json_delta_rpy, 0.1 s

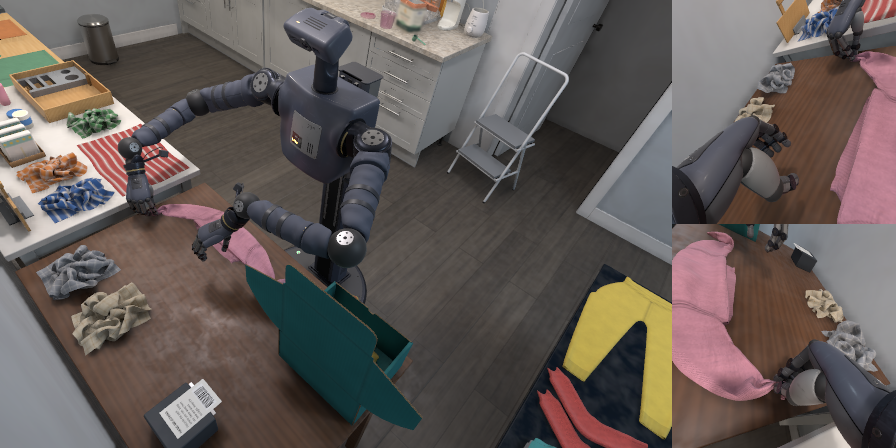R 514 -329 26, -11 8 -99, 55 84 0, 0, tips 15 40 125, 22 53 126, 2 49 125, -13 47 121, -28 49 109. L 491 13 106, -1 -5 -100, -83 55 -1, 42, tips 14 -18 123, 23 -74 127, 3 -76 126, -13 -73 122, -28 -75 110. Base. Camera 877 757 1057, -56 -43 -71, -69 72 11

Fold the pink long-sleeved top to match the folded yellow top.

{"left": {"position": {"x": -3.9, "y": -0.6, "z": -4.0}, "rotation": {"roll": 0.2, "pitch": -0.4, "yaw": -3.5}, "grip": 0.48}}
